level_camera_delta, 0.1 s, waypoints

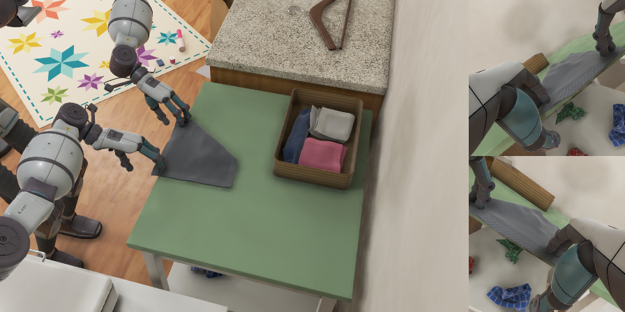R -281 1076 886, 33 94 -8, 92 -34 -21, 94, tips 22 1 153, 30 116 155, 6 116 155. L -208 1075 1077, 37 90 -23, -77 43 47, 58, tips 21 -19 153, 30 -97 154, 5 -98 154. Camera 1079, 0 76 65, 100 1 0

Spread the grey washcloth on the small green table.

R504498500501500499494t500502500i500497500m500497500 L500501499501498501499t500500500i500500500m500502500
